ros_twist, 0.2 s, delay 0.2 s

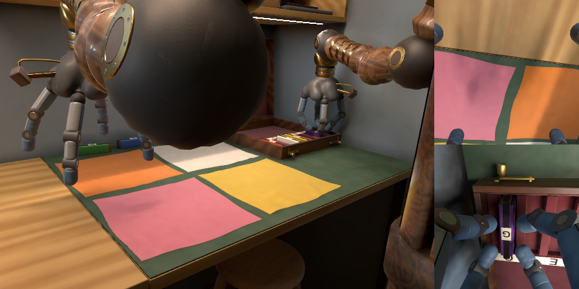R 645 -395 57, 12 -12 -99, 59 81 -3, 41, tips 0 -30 179, 30 0 179, 0 30 179, -30 -1 179. L 438 385 128, 14 2 -99, 40 91 8, 195, tips 0 109 179, 109 0 179, 0 -109 179, -109 0 179. Base. Camera -223 471 324, 85 -46 -28, -47 -88 3

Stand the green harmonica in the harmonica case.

right_twist: {linear: {x: -0.043, y: 0.002, z: 0.032}, angular: {x: 0.01, y: -0.03, z: -0.02}}
right_gripper: {position: 0.044}
right_thumb: {thumb_x: 0.000, thumb_y: 0.000, thumb_z: 0.000}
right_index: {index_x: 0.000, index_y: 0.000, index_z: 0.000}
right_middle: {middle_x: 0.000, middle_y: 0.005, middle_z: 0.000}
right_ring: {ring_x: 0.000, ring_y: 0.000, ring_z: 0.000}
left_twist: {linear: {x: 0.023, y: -0.003, z: -0.011}, angular: {x: 0.01, y: -0.02, z: -0.02}}
left_gripper: {position: 0.193}
left_thumb: {thumb_x: 0.000, thumb_y: 0.011, thumb_z: -0.011}
left_index: {index_x: 0.020, index_y: 0.000, index_z: -0.012}
left_middle: {middle_x: 0.000, middle_y: -0.020, middle_z: -0.012}
left_ring: {ring_x: -0.020, ring_y: 0.000, ring_z: -0.012}
cmd_vel: {linear: {x: 0.000, y: 0.000}, angular: {z: 0.00}}
